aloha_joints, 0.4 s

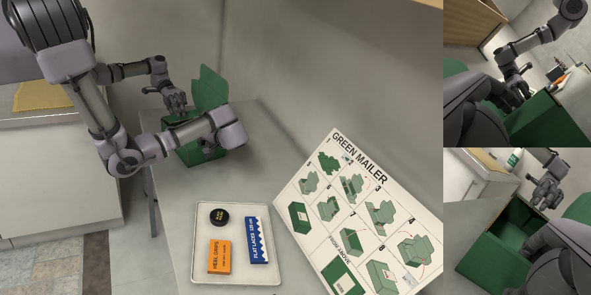R joints 10 -3 92 48 -95 -81, 442 -94 46, 3 24 -97, 3 97 24, 17, tips 15 31 124, 22 63 126, 5 63 125, -11 40 66, -27 38 60. L joints 14 13 76 92 -94 -91, 440 130 75, -1 -67 -74, 2 74 -67, 61, tips 15 -20 122, 25 -95 126, 5 -98 129, -11 -38 59, -27 -36 55. Torso joints 596. Base. Camera -20 -855 722, 46 66 -59, 85 -53 7
[0.243, 0.235, 1.326, 1.604, -1.644, -1.584, 0.64, 0.015, -0.020, 0.122, 0.025, -0.095, 0.126, 0.005, -0.098, 0.129, -0.011, -0.038, 0.059, -0.027, -0.036, 0.055, 0.170, -0.057, 1.603, 0.839, -1.657, -1.409, 0.18, 0.015, 0.031, 0.124, 0.022, 0.063, 0.126, 0.005, 0.063, 0.125, -0.011, 0.040, 0.066, -0.027, 0.038, 0.060, 0.596, 0.000, 0.000, 0.000]

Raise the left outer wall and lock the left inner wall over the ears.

[0.239, 0.238, 1.333, 1.608, -1.644, -1.580, 0.36, 0.017, -0.038, 0.125, 0.024, -0.086, 0.126, 0.005, -0.088, 0.126, -0.011, -0.038, 0.058, -0.027, -0.036, 0.055, 0.179, -0.070, 1.561, 0.813, -1.664, -1.412, 0.18, 0.015, 0.031, 0.124, 0.022, 0.063, 0.126, 0.005, 0.063, 0.125, -0.011, 0.041, 0.072, -0.027, 0.038, 0.060, 0.595, 0.000, 0.000, 0.000]
